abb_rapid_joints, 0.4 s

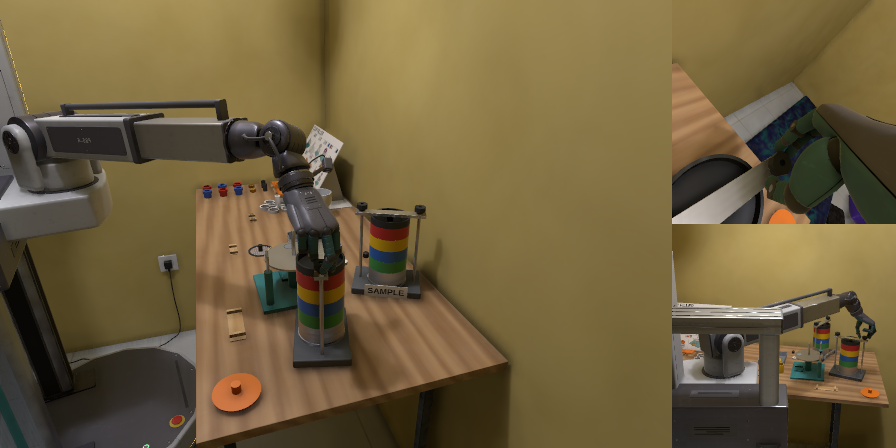R joints 53 94 214 -21 -64 37, 485 -662 1018, -1 1 -100, 7 -100 -1, 31, tips 15 25 121, 24 70 123, 6 71 122, -9 31 77, -18 31 68. Torso joints 672. Base. Camera 204 -1240 1376, 43 80 -40, 88 -47 0
MoveAbsJ [53.2,94.0,214.5,-21.3,-64.1,36.8], vmax, fine, tool0;
g_MoveTo 31.1;
Set_thumb [14.6,24.5,121.5];
Set_index [23.8,70.2,122.7];
Set_middle [6.3,71.1,122.5];
Set_ring [-8.6,31.3,76.8];
Set_little [-17.7,31.2,68.2];
Set_torso [671.8];
Set_base [0.0,0.0,0.0];

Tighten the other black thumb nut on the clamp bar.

MoveAbsJ [61.4,93.9,221.8,18.1,-61.8,-31.3], vmax, fine, tool0;
g_MoveTo 26.0;
Set_thumb [14.6,28.0,121.4];
Set_index [23.4,67.6,122.7];
Set_middle [6.4,67.7,122.5];
Set_ring [-8.6,31.2,77.7];
Set_little [-17.7,32.2,70.0];
